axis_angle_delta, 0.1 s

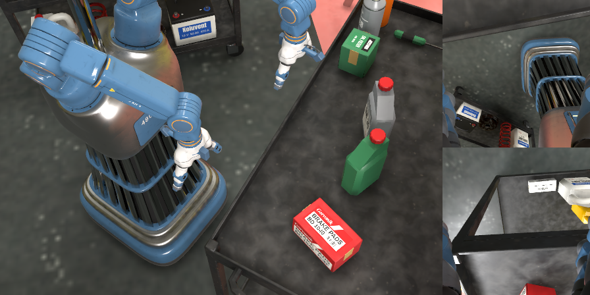R 467 -137 975, 0 0 -100, 0 100 0, 115, tips 0 -72 116, 15 70 117, -15 70 117. L 501 257 992, 0 0 -100, 0 -100 0, 115, tips 0 72 116, 15 -71 117, -15 -71 117. Camera 1012 -610 2155, -37 39 -84, 79 60 -7

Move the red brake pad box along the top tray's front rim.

right position: -0.1 0.0 -1.7
left position: 0.0 -0.1 -1.7
